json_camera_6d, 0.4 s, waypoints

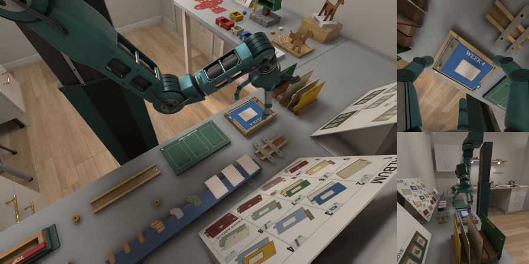R 214 -113 703, 3 58 81, -77 54 -35, 126, tips 0 -70 153, 62 36 153, -63 36 153. Base. Camera 607, -1 -57 -82
{"arm": {"position": [0.214, -0.113, 0.703], "rotation": [0.640, 0.613, -0.463, -0.767, 0.537, -0.351], "gripper": 0.126, "thumb": [0.000, -0.070, 0.153], "index": [0.062, 0.036, 0.153], "middle": [-0.063, 0.036, 0.153]}, "base": [0.000, 0.000, 0.000]}

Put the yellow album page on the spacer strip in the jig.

{"arm": {"position": [0.236, -0.113, 0.695], "rotation": [0.846, 0.261, -0.466, -0.487, 0.734, -0.473], "gripper": 0.100, "thumb": [0.000, -0.061, 0.153], "index": [0.046, 0.026, 0.153], "middle": [-0.049, 0.028, 0.153]}, "base": [0.000, 0.000, 0.000]}
